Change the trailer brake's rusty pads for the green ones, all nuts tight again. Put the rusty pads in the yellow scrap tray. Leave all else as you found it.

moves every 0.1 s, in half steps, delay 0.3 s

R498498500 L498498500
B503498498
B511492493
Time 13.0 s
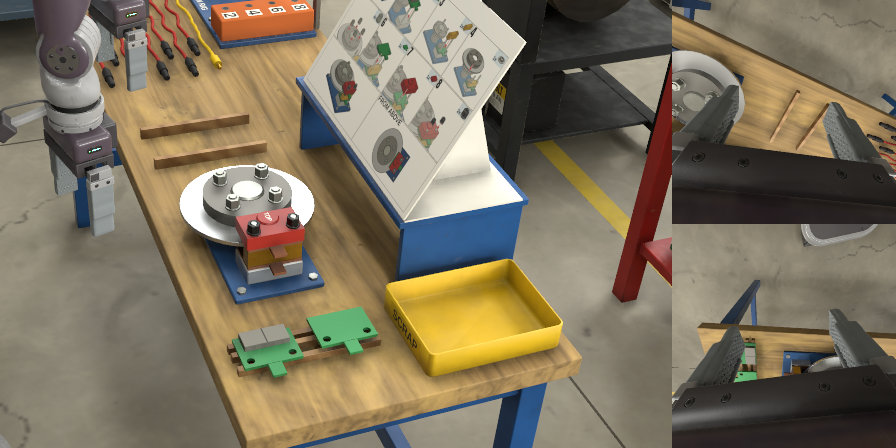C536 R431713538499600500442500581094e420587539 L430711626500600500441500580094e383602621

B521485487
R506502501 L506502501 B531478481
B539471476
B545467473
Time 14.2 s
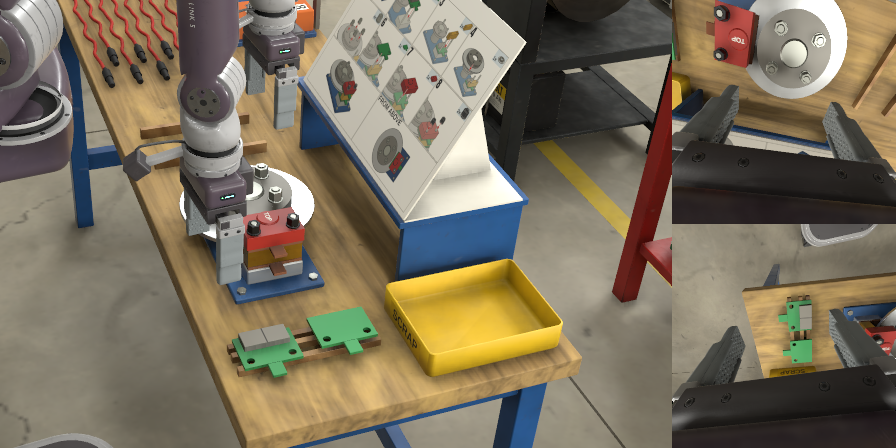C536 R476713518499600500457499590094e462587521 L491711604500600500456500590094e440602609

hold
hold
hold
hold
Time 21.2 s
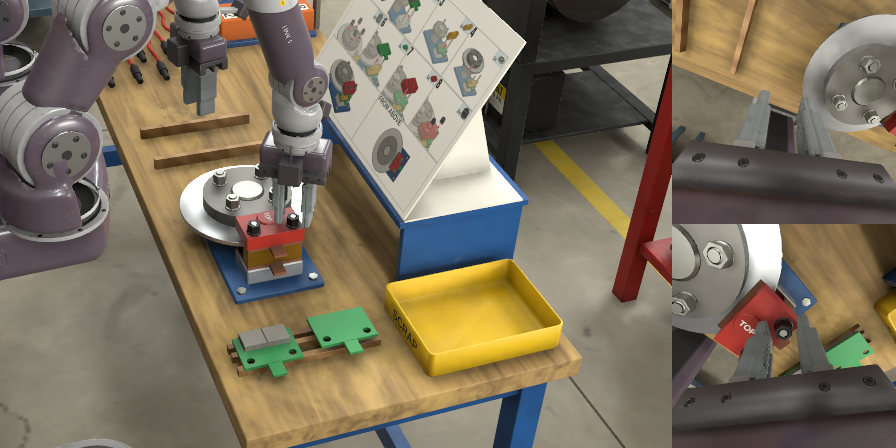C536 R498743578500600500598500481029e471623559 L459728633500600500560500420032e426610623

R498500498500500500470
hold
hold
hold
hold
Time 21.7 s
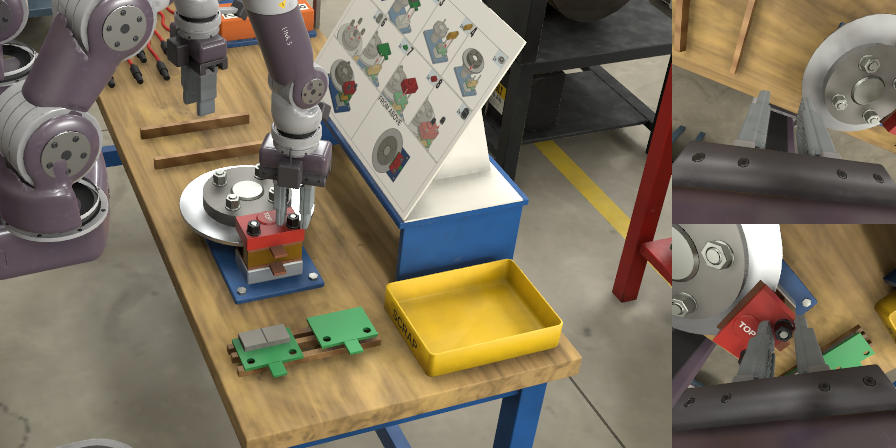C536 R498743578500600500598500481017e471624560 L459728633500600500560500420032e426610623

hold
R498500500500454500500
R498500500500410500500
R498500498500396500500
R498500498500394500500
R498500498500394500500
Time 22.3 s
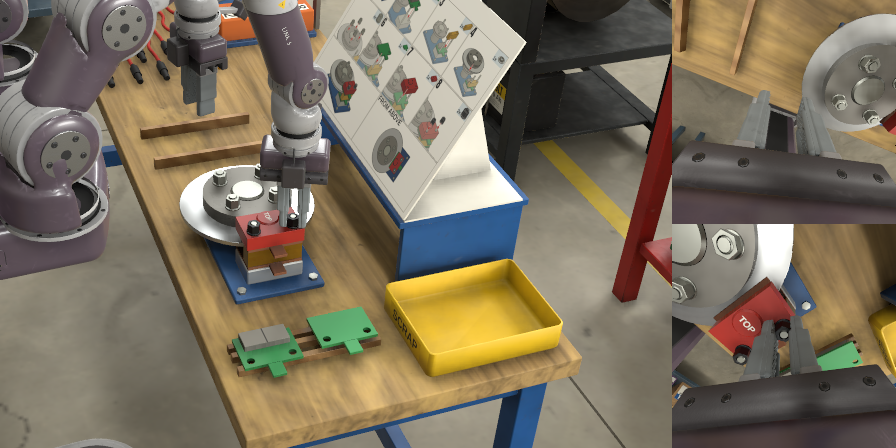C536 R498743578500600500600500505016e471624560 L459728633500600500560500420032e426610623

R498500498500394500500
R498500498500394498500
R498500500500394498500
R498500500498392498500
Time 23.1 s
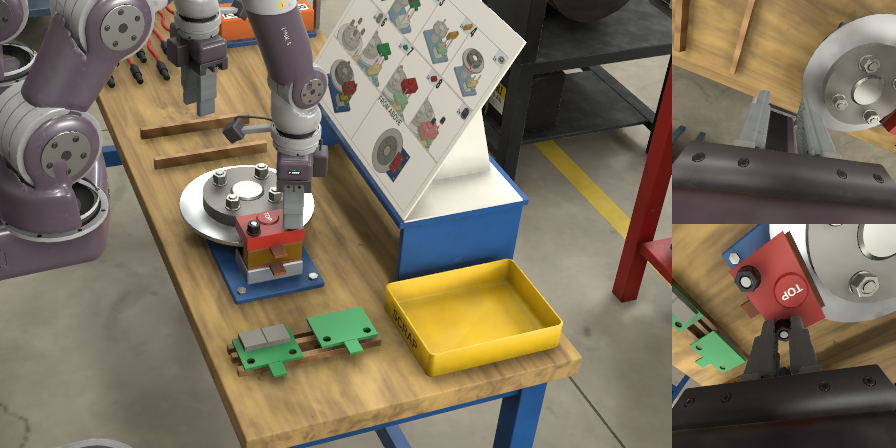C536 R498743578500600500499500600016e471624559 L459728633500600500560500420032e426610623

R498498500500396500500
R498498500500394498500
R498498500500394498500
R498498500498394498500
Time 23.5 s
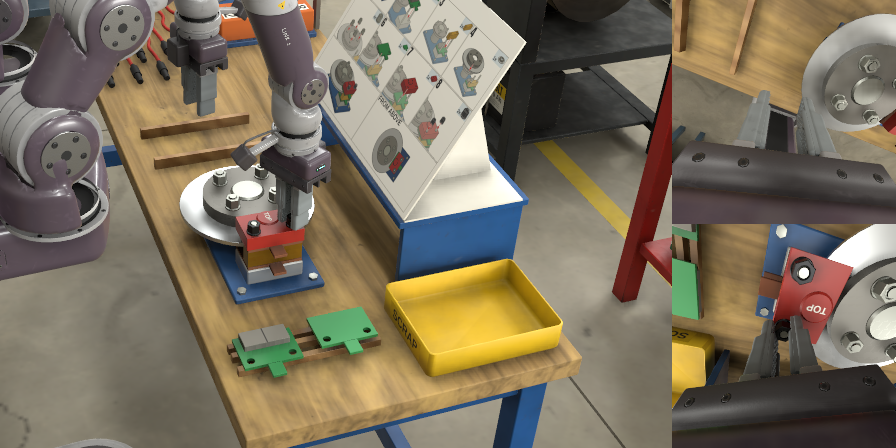C536 R498743578500600500420499560016e471624559 L459728633500600500560500420032e426610623

R498498500498394498500
R498498500500394498500
R498498500500394498500
R498498500500394498500
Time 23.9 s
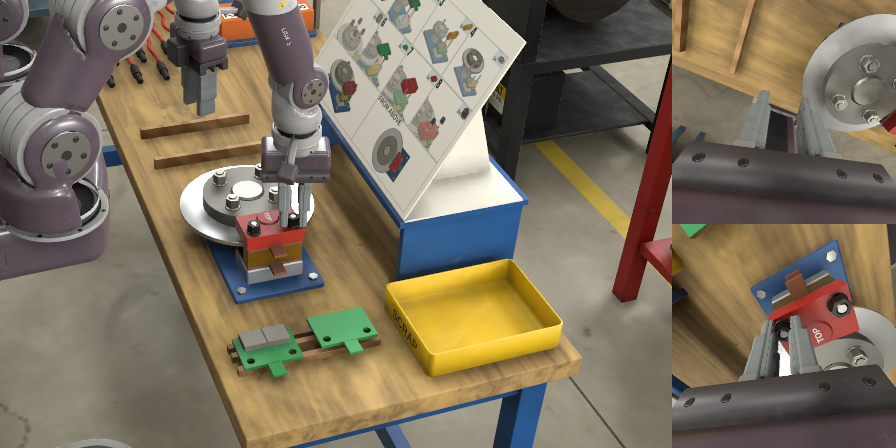C536 R498743578500600500400500493016e471624559 L459728633500600500560500420032e426610623

R498498500500394498500
R498498500500394498500
R498498500500394498500
R498498500500394498500
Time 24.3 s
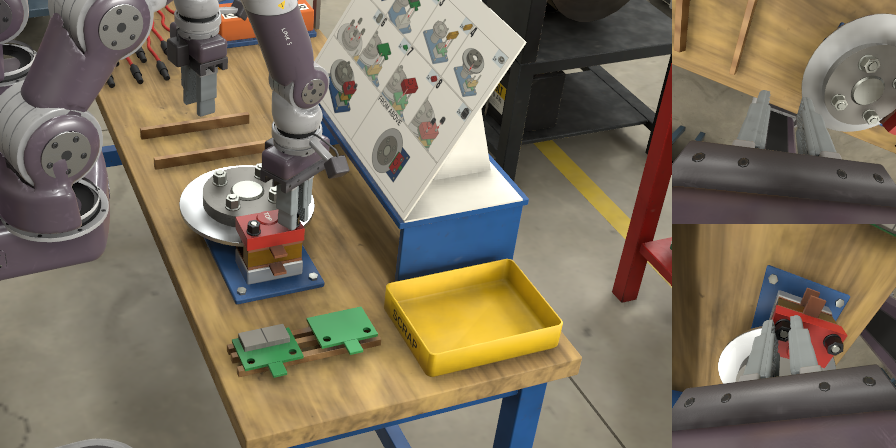C536 R498743578500600500445500416016e471624559 L459728633500600500560500420032e426610623

R498498500500404498514
R498500500500442498500
R498500500500492500500
R498498498500546500500
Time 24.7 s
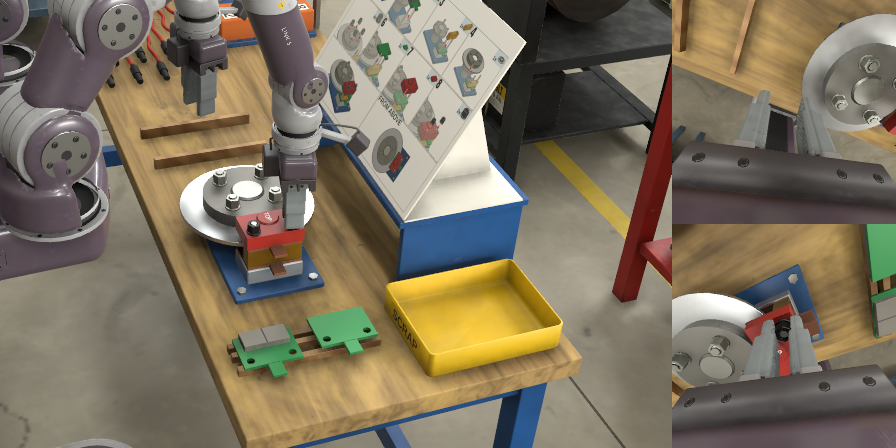C536 R498743578500600500523500403018e471624559 L459728633500600500560500420032e426610623

R500498498500588500500
R498498498502606500500
R498498500502608500500
R498498500500608500500
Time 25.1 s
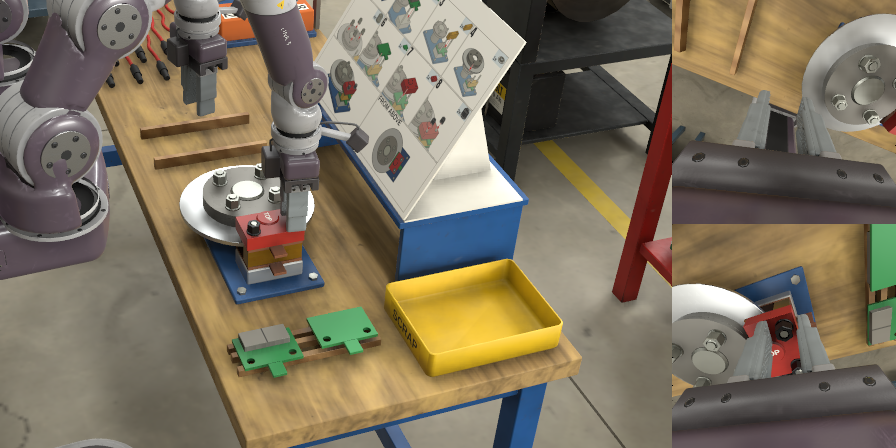C536 R498743578500600500514500401030e471624559 L459728633500600500560500420032e426610623

R498498500500610500500
R498498500500608500500e507498505 Le498500500
R498500500500608502500
R500500500500610500500
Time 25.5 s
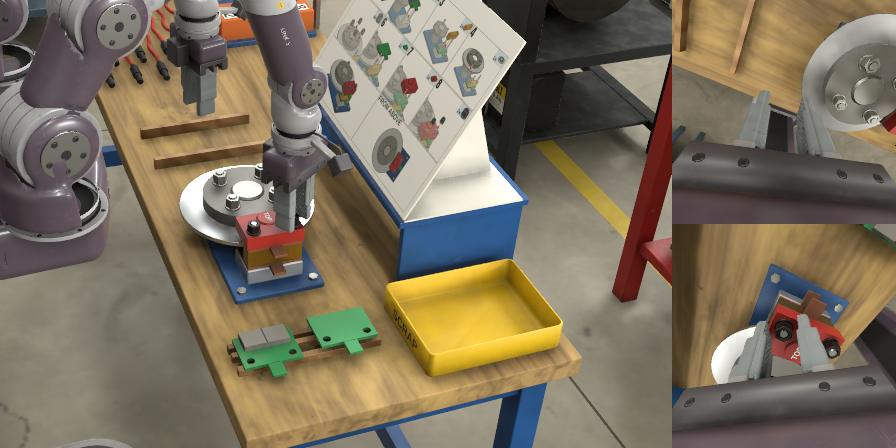C536 R498743578500600500436500423030e471624559 L459728633500600500560500420032e426610623

R500498498500608500500
R498498498502608500500
R498498500502608500500
R498498500500608500500
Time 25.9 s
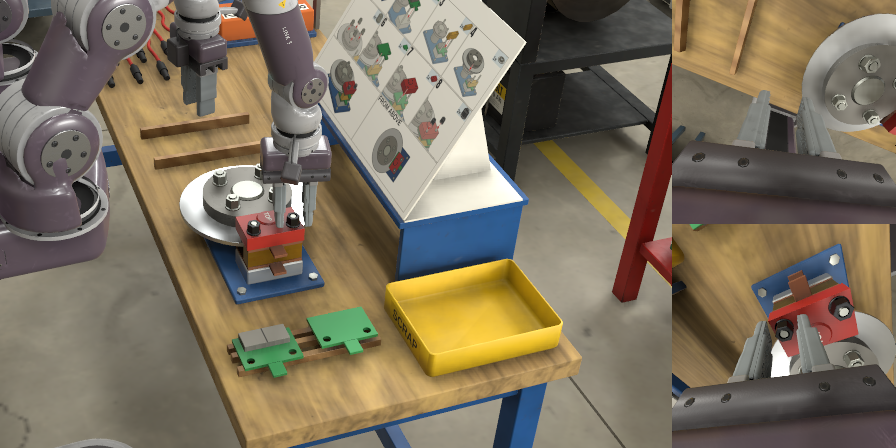C536 R498743578500600500400500497030e471624560 L459728633500600500560500420032e426610623

R498498500500608502500
R498498500502608500500
R498500498502608500500
R498500498500608500500
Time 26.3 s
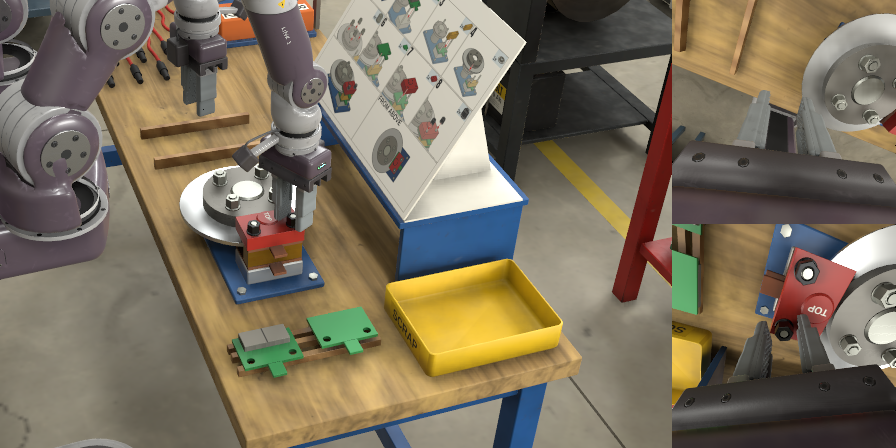C536 R498743578500600500430500572030e471624560 L459728633500600500560500420032e426610623

R498498500500610500500
R498498500502608500500
R498498500502608500500
R498498500500608500500
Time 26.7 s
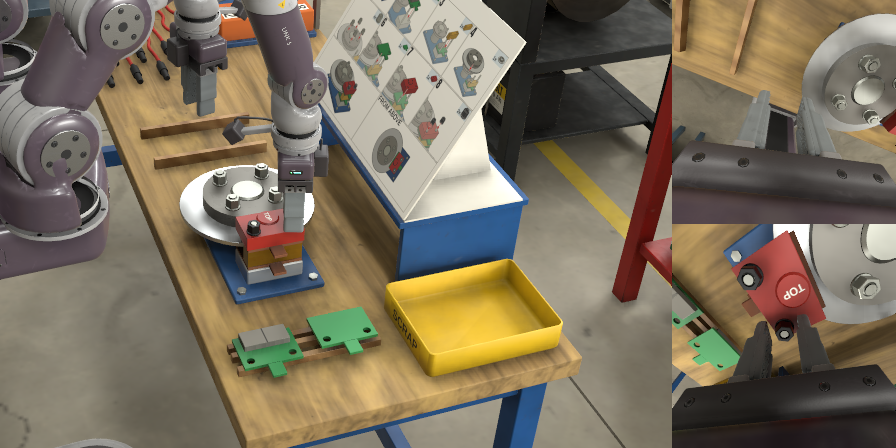C536 R498743578500600500506500600030e471624560 L459728633500600500560500420032e426610623

R498498500500608500500
R498498500502610500500
R500498498502604500500
R500498498500582500500
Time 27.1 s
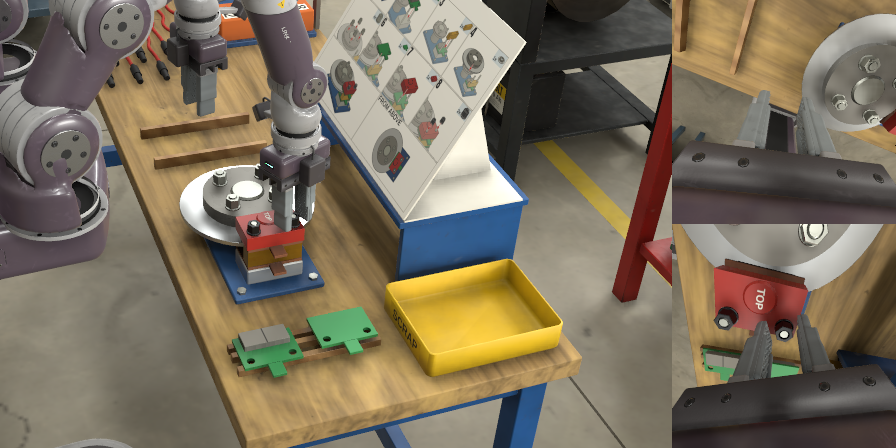C536 R498743578500600500578500562030e471624560 L459728633500600500560500420032e426610623

R498498500500556500470
R498498500500532500500
R498498500500512500500
hold
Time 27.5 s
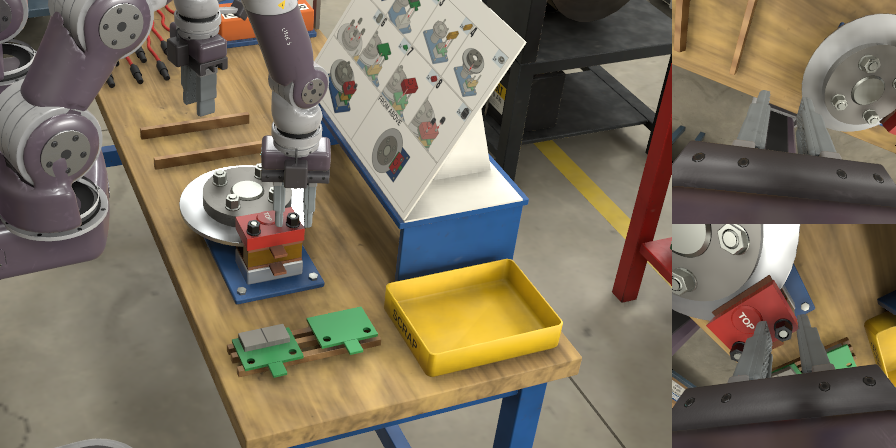C536 R498743578500600500600500498028e471624559 L459728633500600500560500420032e426610623

hold
R498498500500454500500
R498498500500410500500
R498498500500398500500
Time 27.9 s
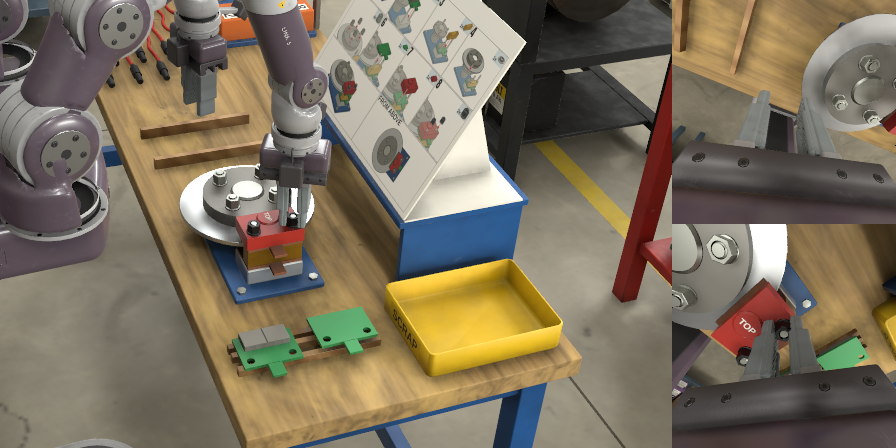C536 R498743578500600500599500488016e471624559 L459728633500600500560500420032e426610623

R498498500500398498500
R498498500500396498500
R498498500500394500500
R498498500500394500500
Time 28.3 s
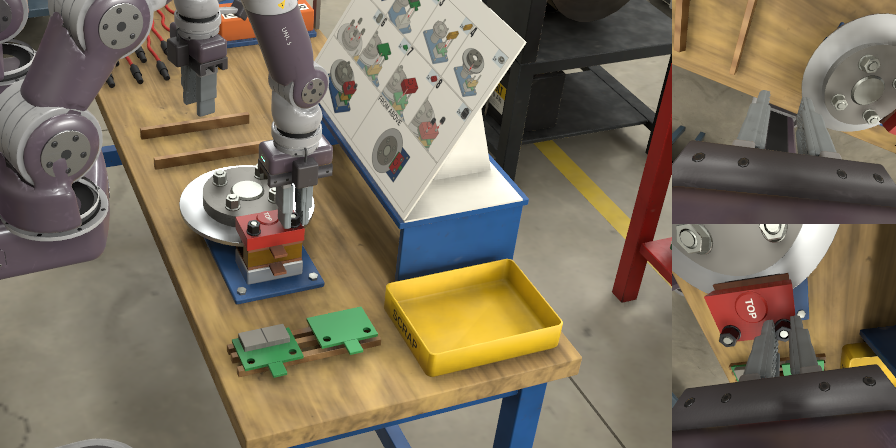C536 R498743578500600500587500549016e471624559 L459728633500600500560500420032e426610623

R498498500500396498500
R498498500500396498500
R498498500500396500500
R498498500498396500500
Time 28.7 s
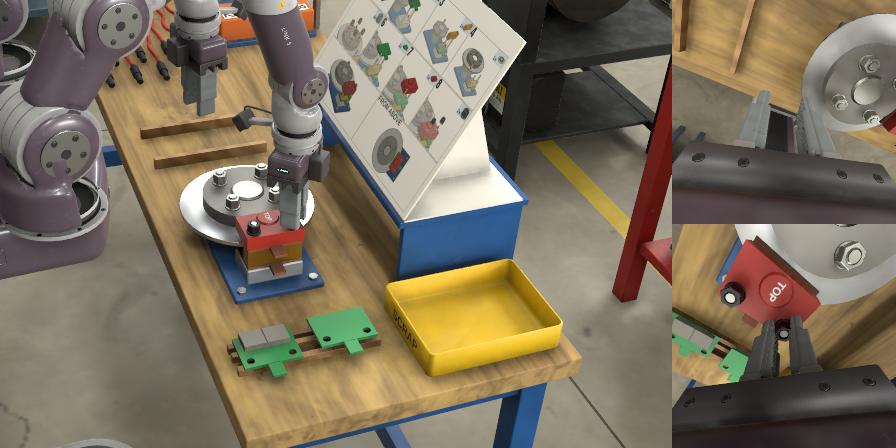C536 R498743578500600500524500597016e471624559 L459728633500600500560500420032e426610623

R498498500498396498500
R498498500500396498500
R498498500500396500500
R498498500500396500500
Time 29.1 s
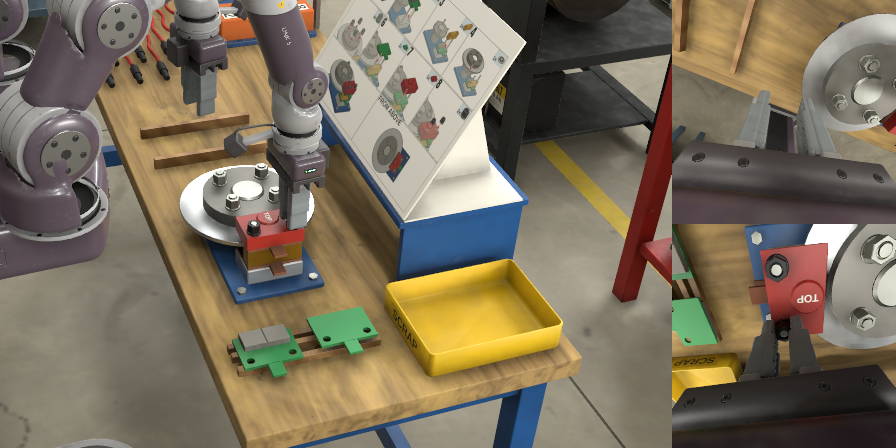C536 R498743578500600500447500585016e471624559 L459728633500600500560500420032e426610623

R498498500500396500500
R498498500500396498500
R498498500500394498500
R498498500500394498500e505496505 Le498500500
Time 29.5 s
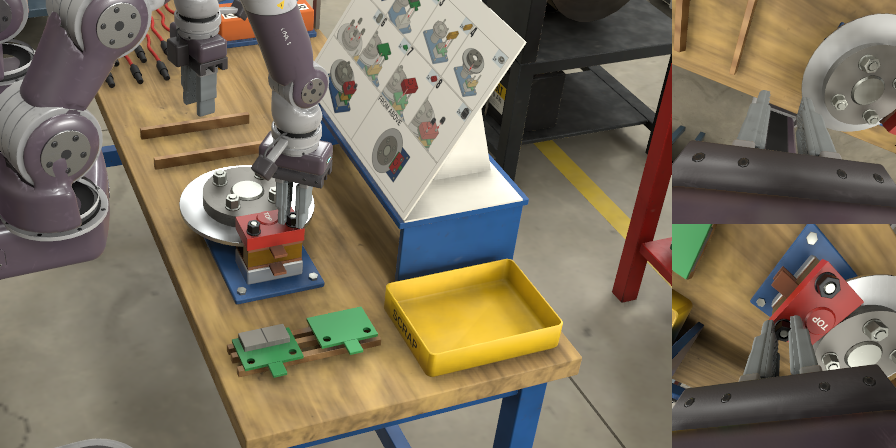C536 R498743578500600500402500521016e471624559 L459728633500600500560500420032e426610623

R498498500500396498500
R498498500500398498500
R498498500500396498500
R498498500500394498500
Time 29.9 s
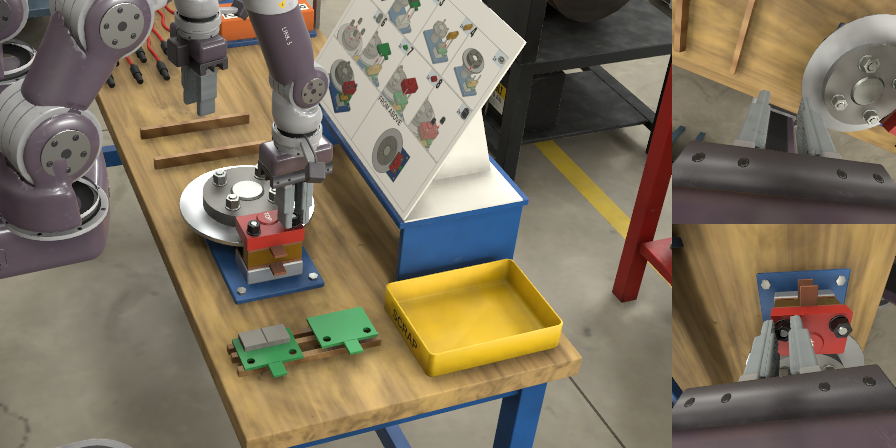C536 R498743578500600500417500444016e471624559 L459728633500600500560500420032e426610623

R498498500500394498500
R498498500500396498500
R498498500500404498514
R498498500500442498500
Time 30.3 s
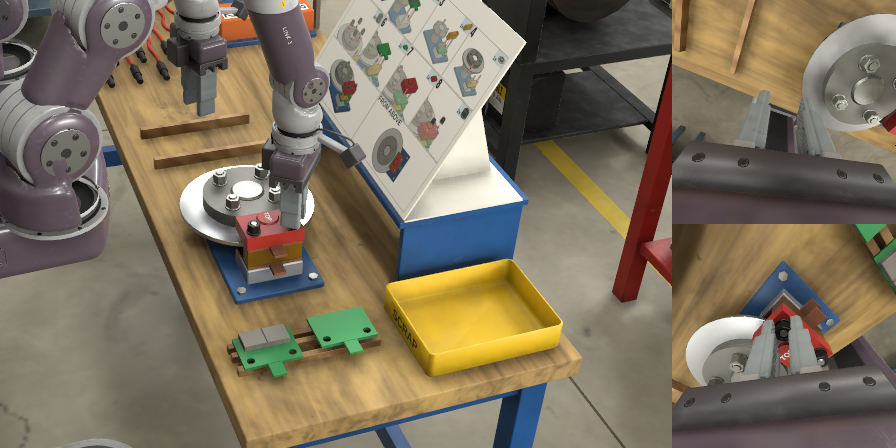C536 R498743578499600500483500401016e471624559 L459728633500600500560500420032e426610623

R500498500500490498500
R500498498500546500500
R498498498502590500500
R498498500502606500500
